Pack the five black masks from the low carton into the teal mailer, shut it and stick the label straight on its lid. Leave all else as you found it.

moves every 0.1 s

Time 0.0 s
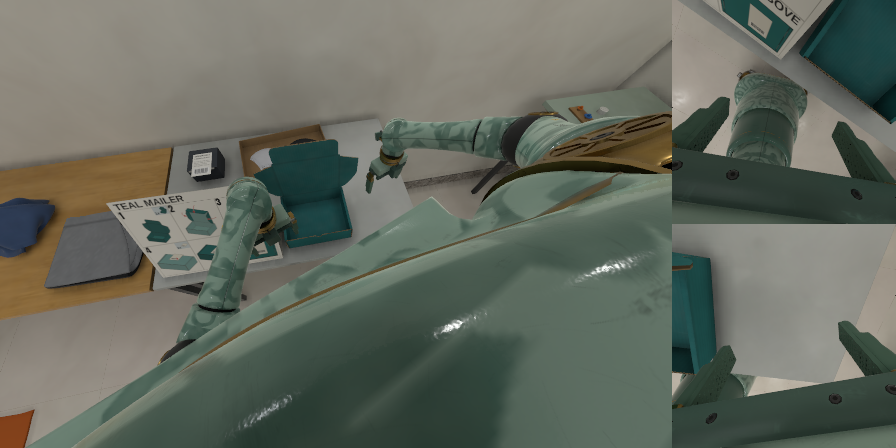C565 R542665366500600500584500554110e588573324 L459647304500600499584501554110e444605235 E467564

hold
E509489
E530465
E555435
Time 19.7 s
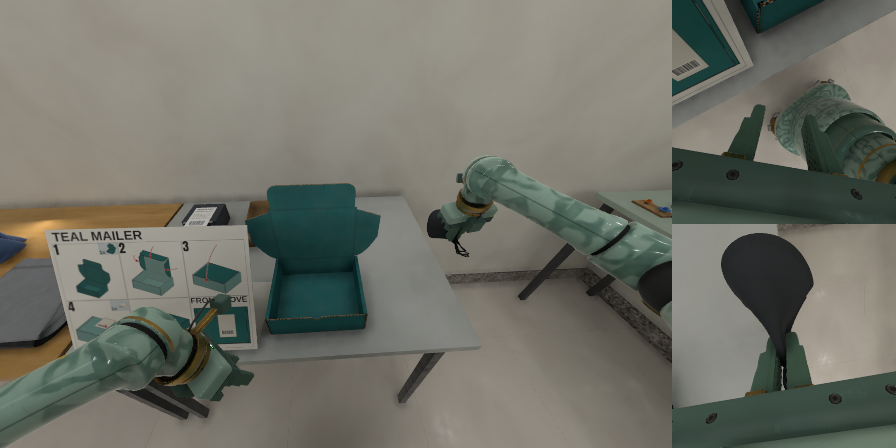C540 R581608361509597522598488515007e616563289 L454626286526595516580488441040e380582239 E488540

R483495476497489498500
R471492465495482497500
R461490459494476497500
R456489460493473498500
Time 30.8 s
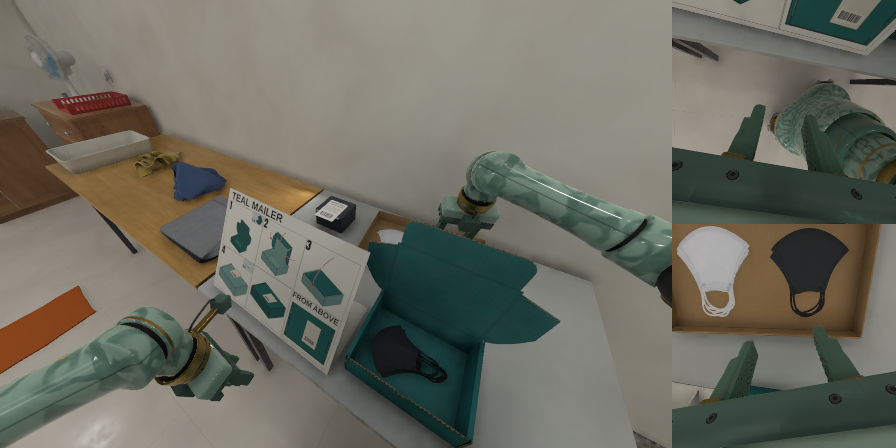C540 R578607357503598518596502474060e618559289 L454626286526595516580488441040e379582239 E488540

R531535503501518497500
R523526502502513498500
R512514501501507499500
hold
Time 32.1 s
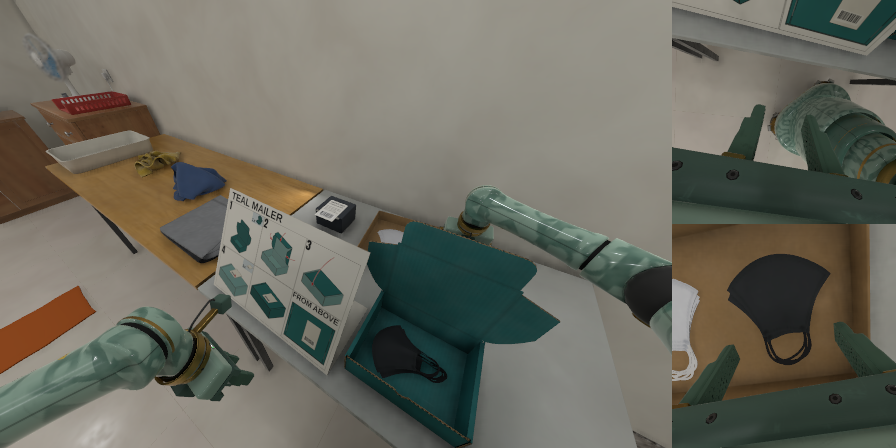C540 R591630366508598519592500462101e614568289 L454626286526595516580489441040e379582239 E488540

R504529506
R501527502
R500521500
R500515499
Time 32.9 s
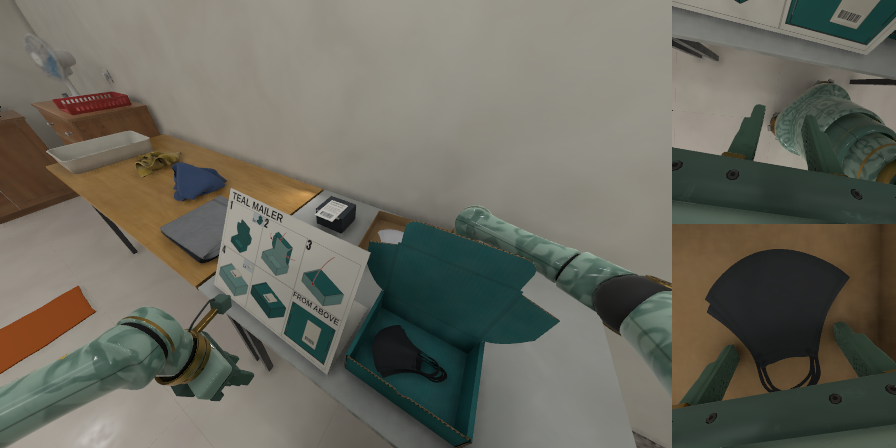C540 R592644368508598519592500462101e609574291 L454626286526595516580489441040e380582239 E488540

hold
R500503500500500500497
R500502500
hold
R501502499500500500497
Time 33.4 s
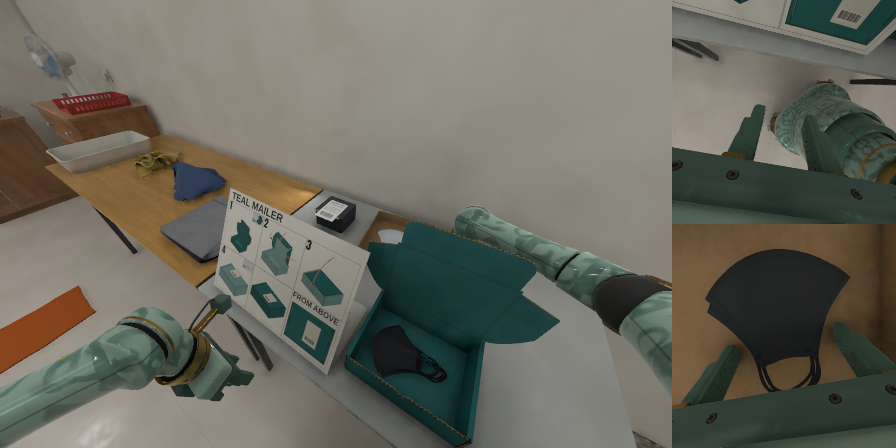C540 R591644368508598519592500462099e609574291 L454626286526595516580488441040e380582239 E488540

hold
R501502500500500500497
hold
R500502500500500500497
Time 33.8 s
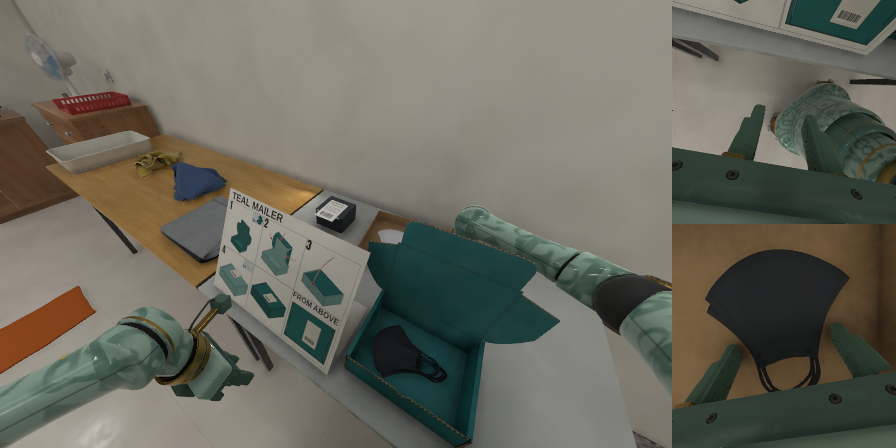C540 R592644368508598519592500462095e609574291 L454626286526595516580489441040e380582239 E488540

hold
R500502499500500500497
hold
R501502499500500500497
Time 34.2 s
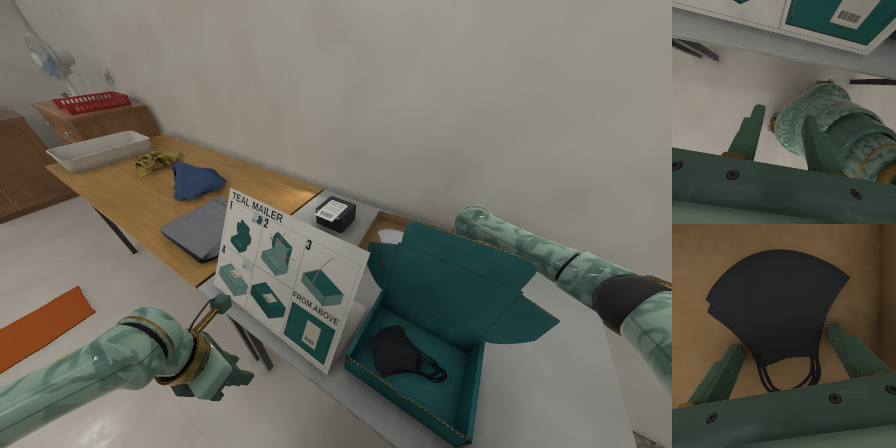C540 R591644368508598520592500462090e609574290 L454626286526595516580488441040e380582239 E488540

hold
R500502499499500500497
hold
R500502500500500500497
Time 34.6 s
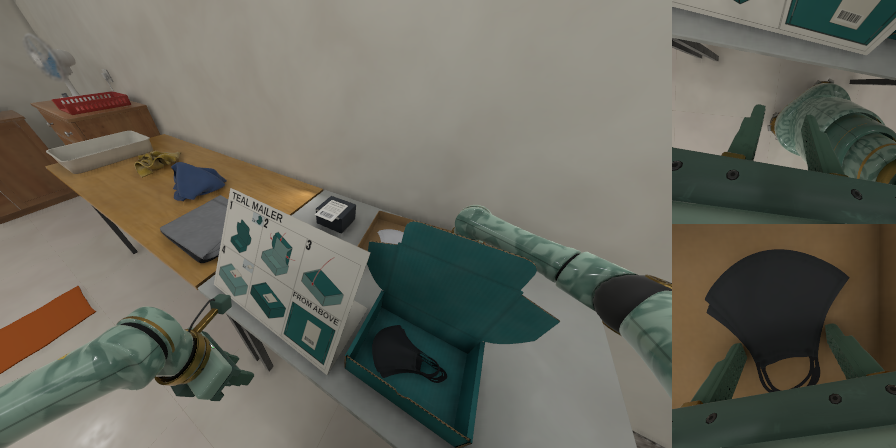C540 R592644368508598519592500462085e609574291 L454626286526595516580489441040e380582239 E488540

hold
R500502499500500500497
hold
R500502499500500500497
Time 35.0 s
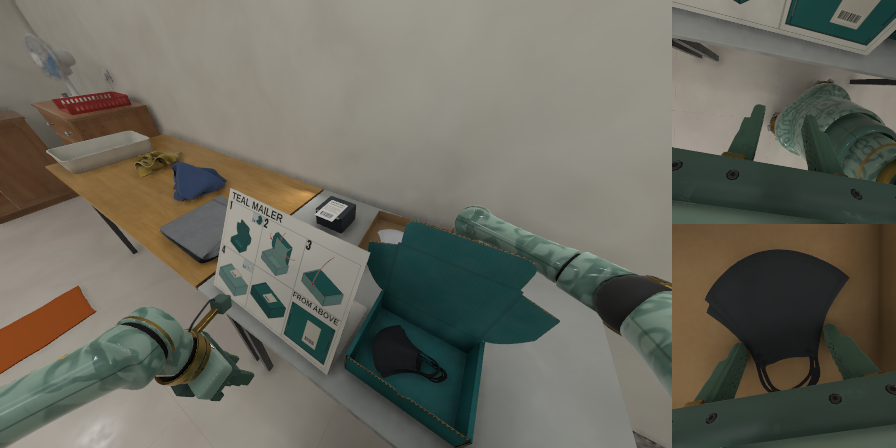C540 R592644368508598520592500462081e609574290 L454626286526595516580489441040e380582239 E488540

hold
R500502499499500500497
hold
R500502500500500500497
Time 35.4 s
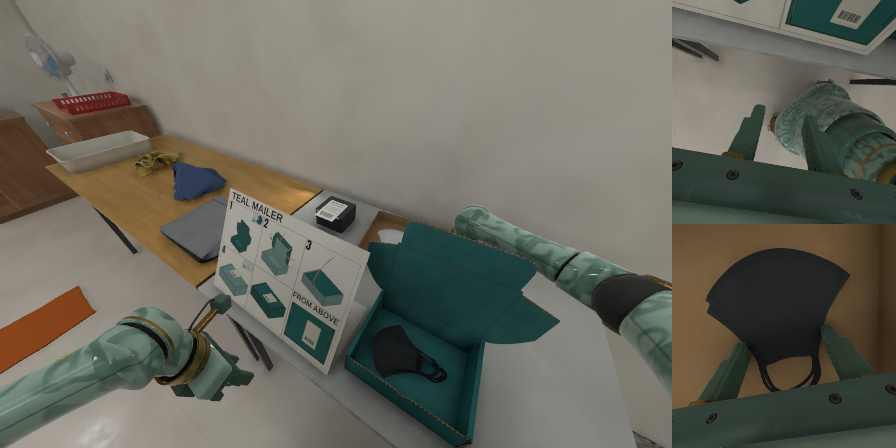C540 R592644368508598519592500462076e609574291 L454626286526595516580489441040e380582239 E488540

hold
R501502499500500500497
hold
R500502500500500500497
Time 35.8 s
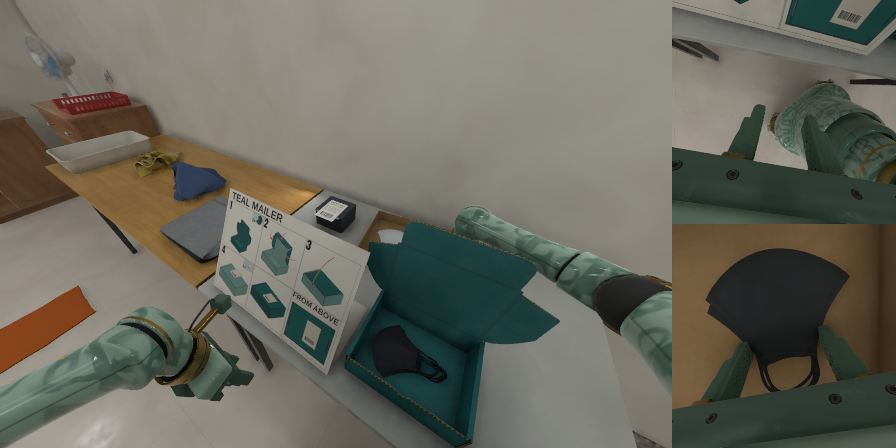C540 R592644368508598519592500462071e609574290 L454626286526595516580488441040e380582239 E488540

hold
R500502500500500500497
hold
R500502499500500500497
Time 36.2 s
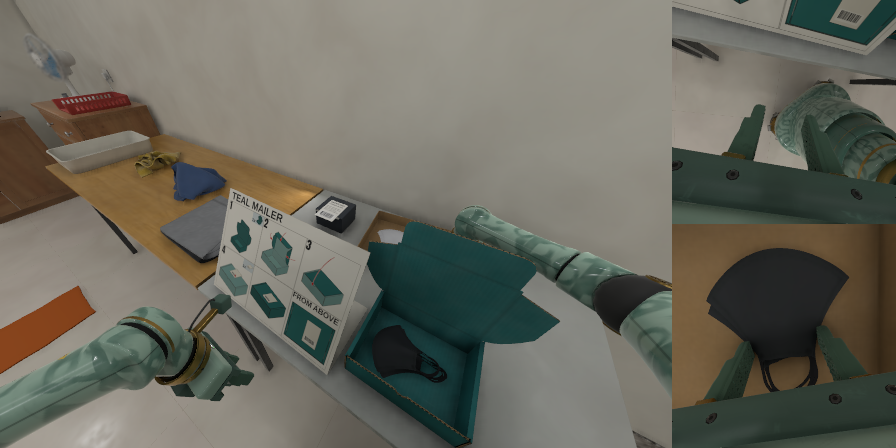C540 R592644368508598520592500462068e609574291 L454626286526595516580489441040e380582239 E488540

hold
R501502499499500500497
hold
R500502500500500500497
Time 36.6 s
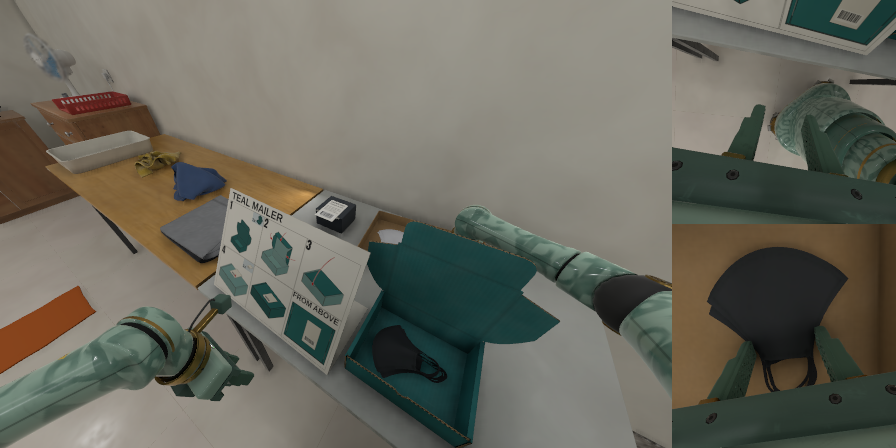C540 R592644368508598519592500462063e609574291 L454626286526595516580488441040e380582239 E488540

hold
R500502500500500500497
hold
R500502499500500500497
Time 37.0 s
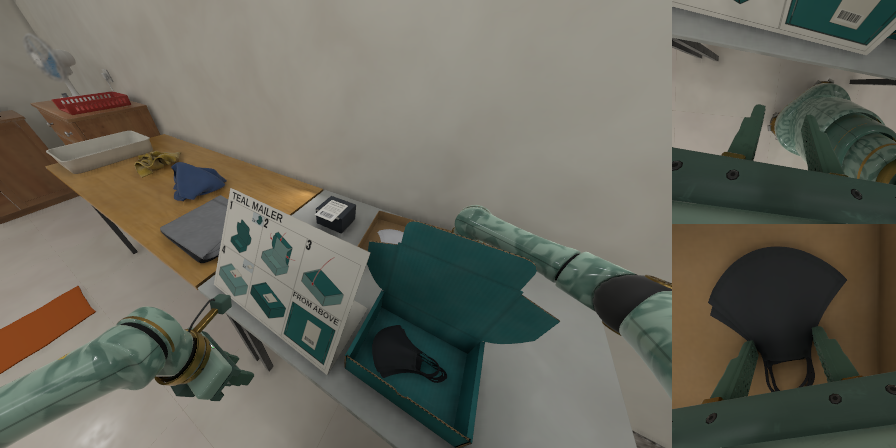C540 R592644368508598519592500462059e609574291 L454626286526595516580489441040e380582239 E488540

hold
R501502499500500500497
hold
R500502500499500500497
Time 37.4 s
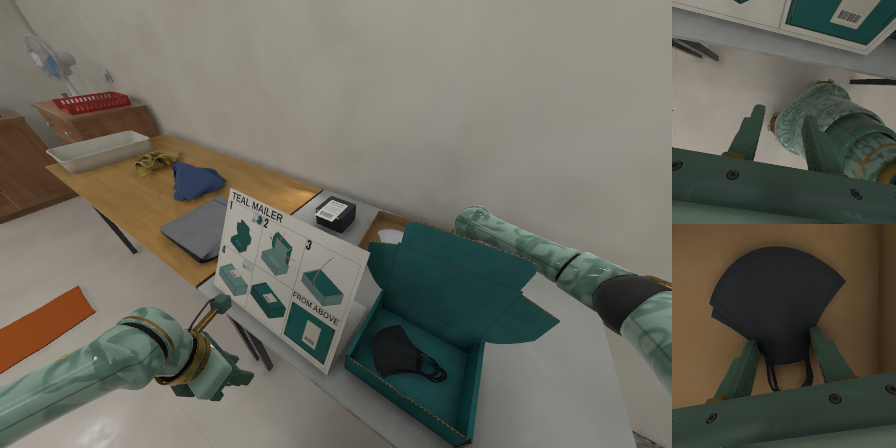C540 R592644368508598520592500462054e609574290 L454626286526595516580489441040e380582239 E488540

hold
R501502499500500500497
hold
R501502499500500500497
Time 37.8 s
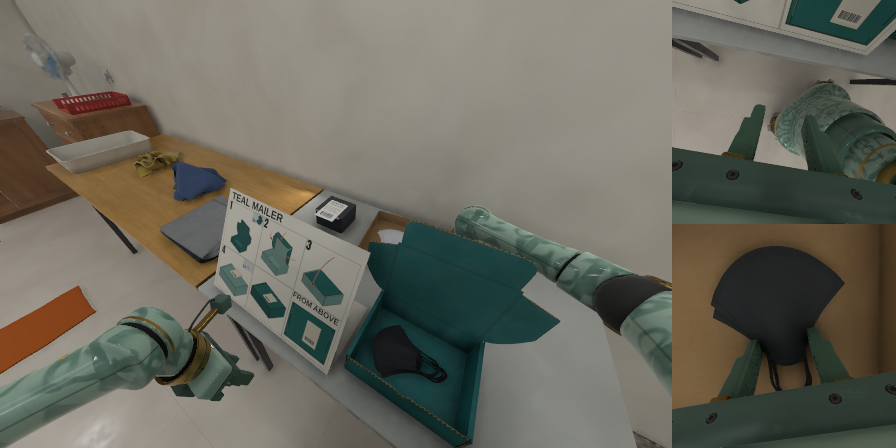C540 R592644368508598520592500462049e609574290 L454626286526595516580488441040e380582239 E488540

hold
R500502500499500500497
hold
R500502500500500500497
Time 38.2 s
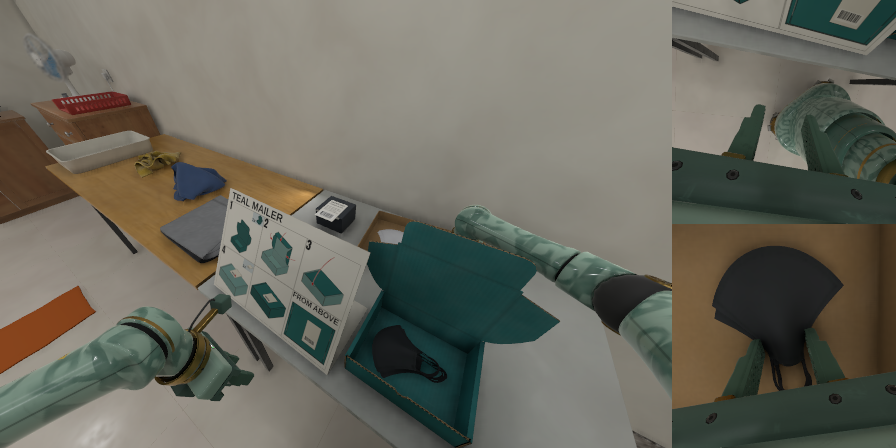C540 R592644368508598519593499462044e609574291 L454626286526595516580489441040e380582239 E488540

hold
R501502499500500500497
hold
R500502499500500500497
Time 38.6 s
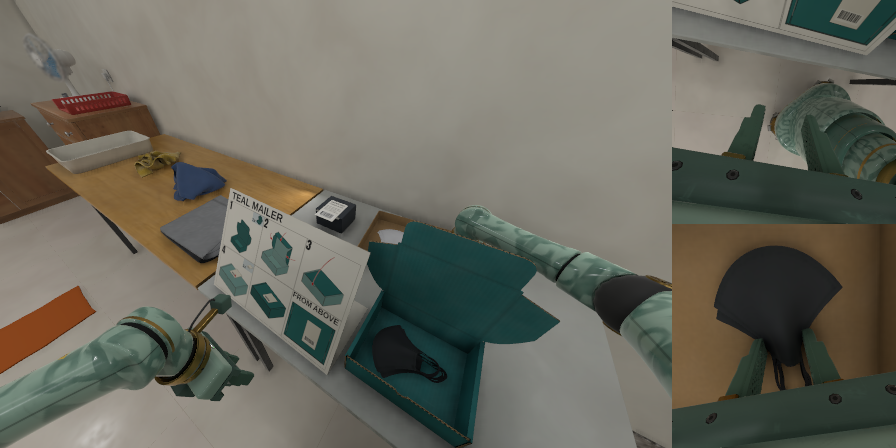C540 R592644368508598519593500462039e609574291 L454626286526595516580489441040e380582239 E488540

hold
R500502500500500500497
hold
R500502500499500500497
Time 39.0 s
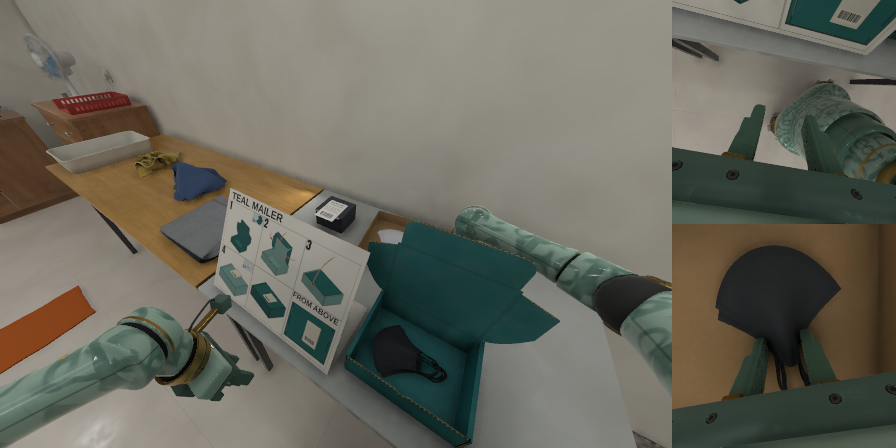C540 R592644368508598520593500462035e609574291 L454626286526595516580489441040e380582239 E488540

hold
R500502499500500500497
hold
R501502499500500500497
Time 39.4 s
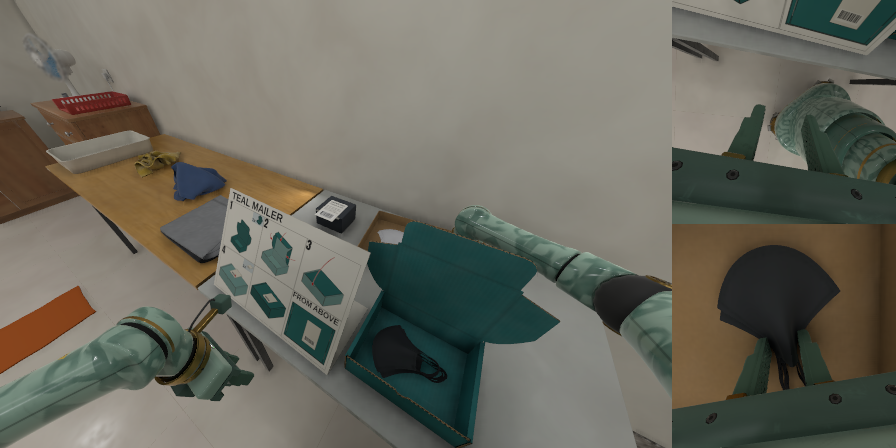C540 R591644368508598520593500462030e609574290 L454626286526595516580488441040e380582239 E488540

hold
R501502499499500500497
hold
R500502500500500500497
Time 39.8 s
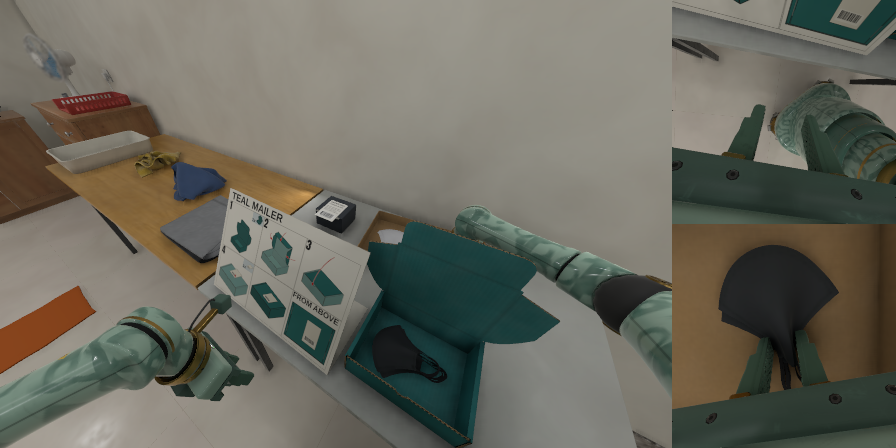C540 R592644368508598519593500462025e609574291 L454626286526595516580488441040e380582239 E488540

hold
R500502499500500500497
hold
R500502499499500500497
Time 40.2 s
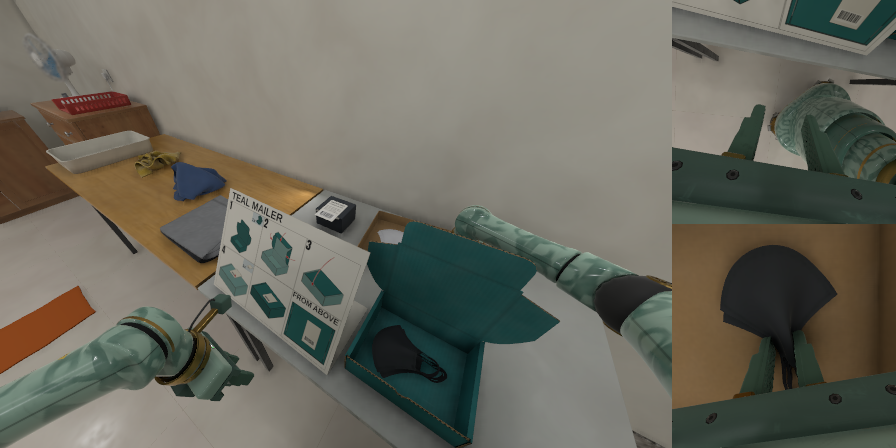C540 R592644368508598520593500462021e609574290 L454626286526595516580489441040e380582239 E488540

hold
R500502500500500500497
hold
R501502499500500500497
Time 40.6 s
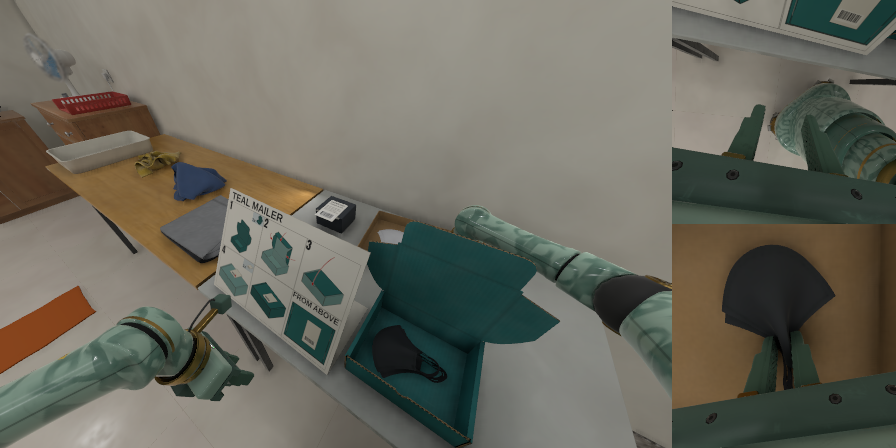C540 R591644368508598520593500462016e609574291 L454626286526595516580489441040e380582239 E488540

hold
R501502499499500500497
hold
R500502500500501500497
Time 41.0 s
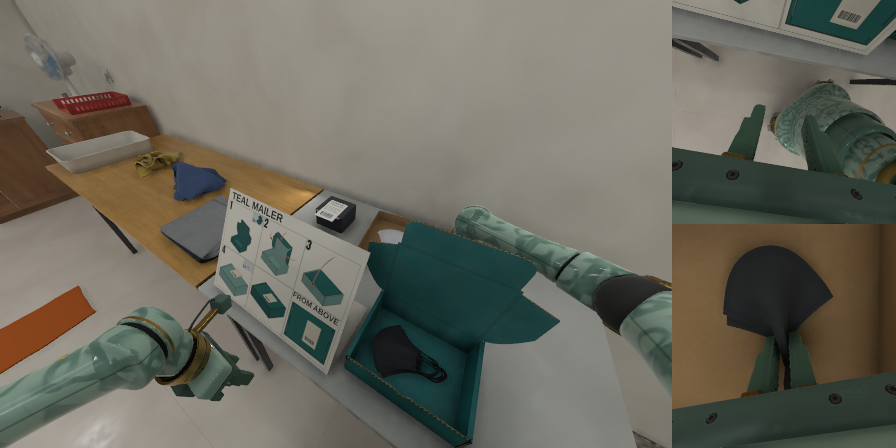C540 R592644368508598519593500462012e609574291 L454626286526595516580489441040e380582239 E488540

hold
hold
hold
R501501499
R501499499
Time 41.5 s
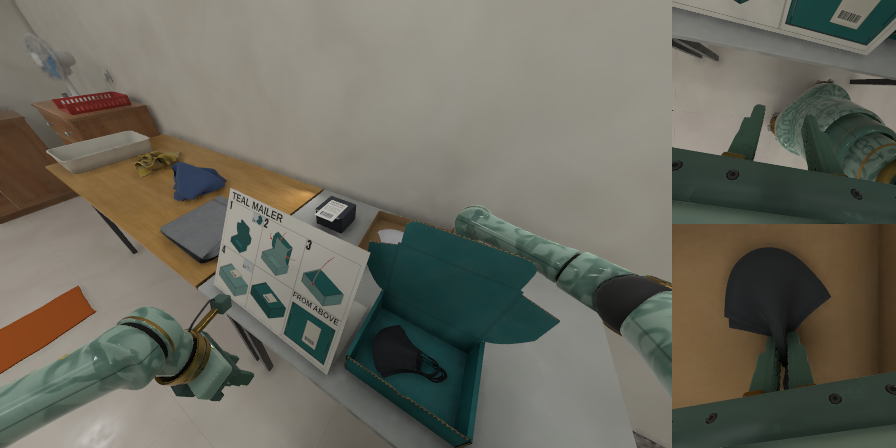C540 R592644368508598520592500462009e609574290 L454626286526595516580488441040e380582239 E488540

R500499499499500500497
R500500500
hold
hold
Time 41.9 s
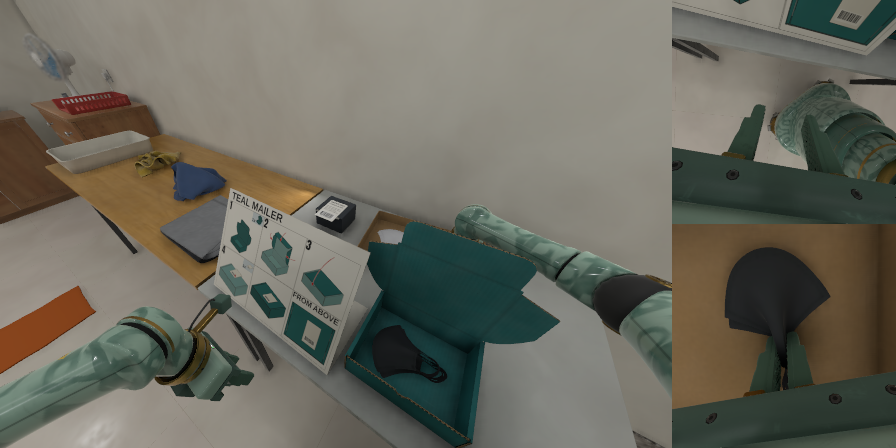C540 R592644368508598519592499462008e609574291 L454626286526595516580489441040e380582239 E488540

hold
hold
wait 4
R500499499
R500490499
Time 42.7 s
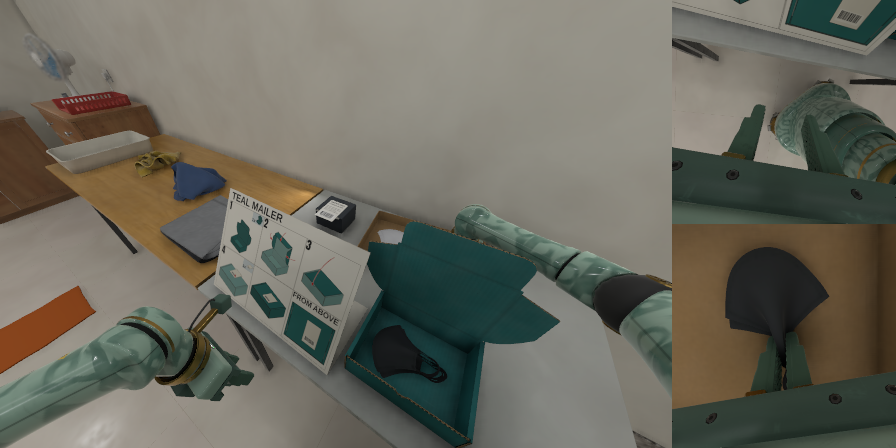C540 R591643368508598519592499462007e609574291 L454626286526595516580488441040e380582239 E488540

R501480500
R501468500
R499460499
R496457498500499499500
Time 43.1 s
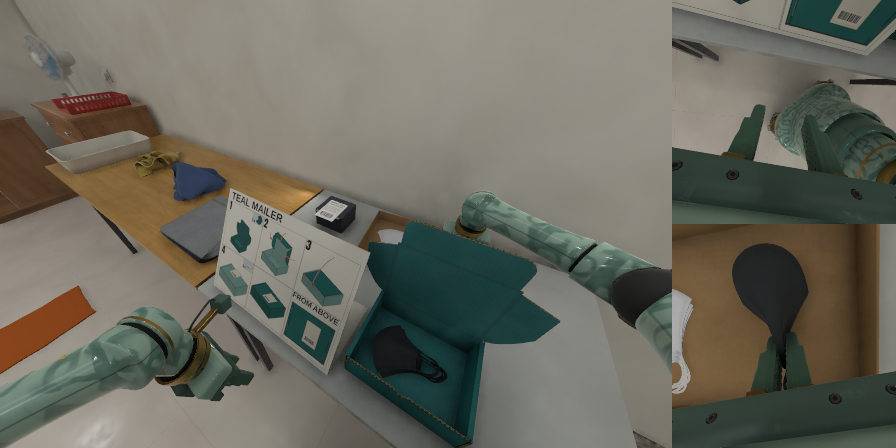C540 R592633368508598519592499462007e612569290 L454626286526595516580488441040e379582239 E488540

R492456496501498498500
R486453493501497497500
R482448491500497496500
R479444490500496496490
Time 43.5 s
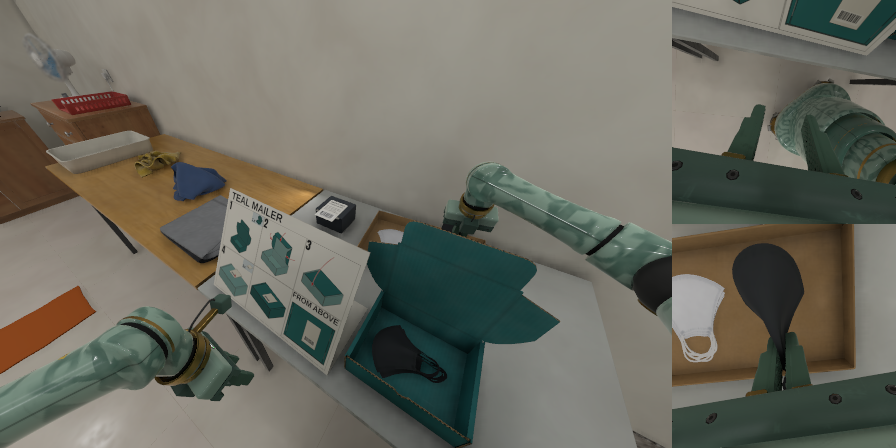C540 R586610365512597521594496465006e615562291 L454626286526595516580489441040e379582239 E488540

R481443489501495496500
R491441488503491492500
R502443488506487489500
R506451490506486489500
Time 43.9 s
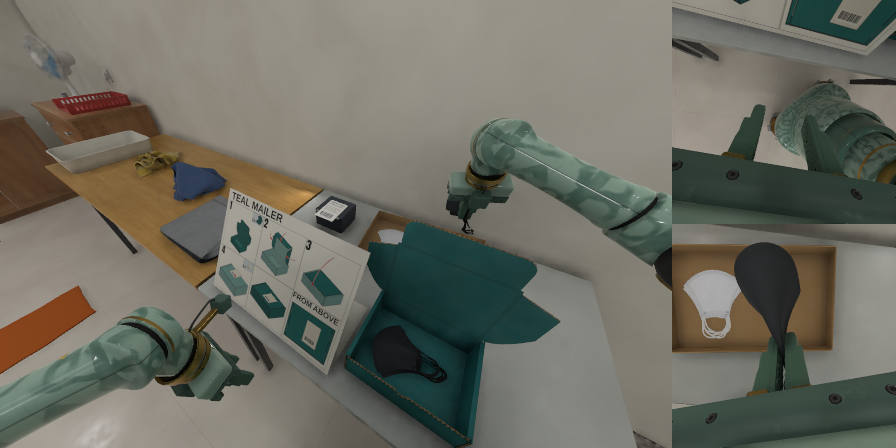C540 R582586361519594529597487478005e617553291 L454626286526595516580488441040e380582239 E488540

R506463492505489491500
R504479496503493495500
hold
hold
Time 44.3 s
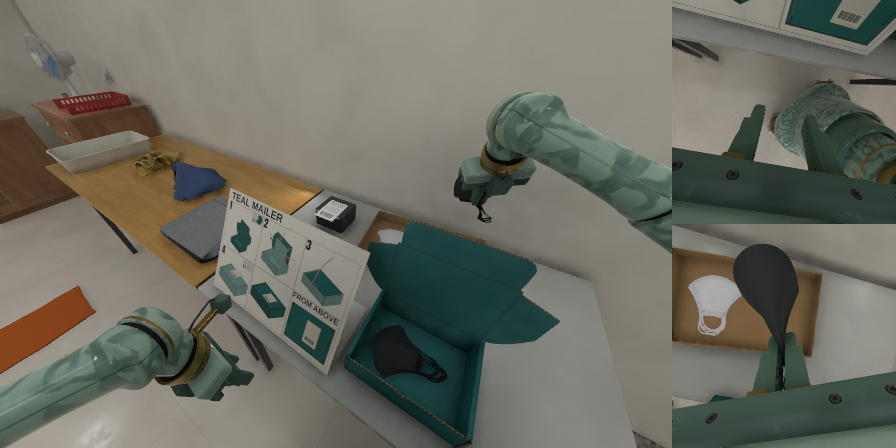C540 R584576359523591536597480488005e619549290 L454626286526595516580488441040e380582239 E488540

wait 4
R499499500
hold
hold
B499501498
B497503489
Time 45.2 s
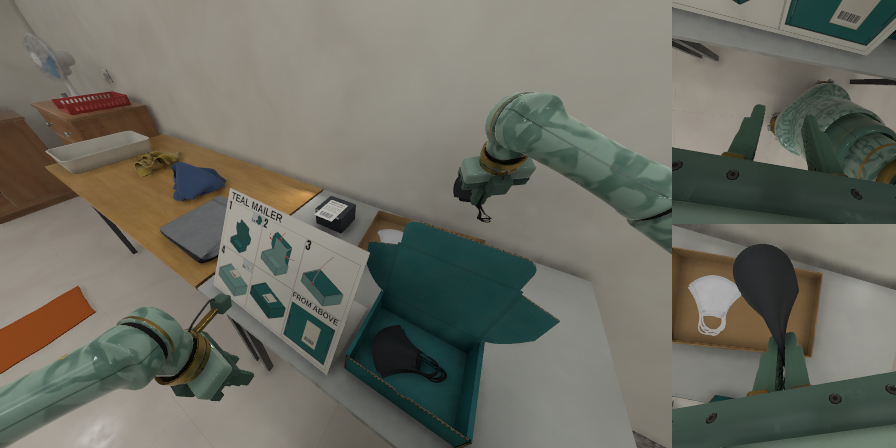C540 R583576359523591535597480488005e618549290 L454626286526595516580488441040e379582239 E488540

B493506476
B489509463
B486512451
B483515442
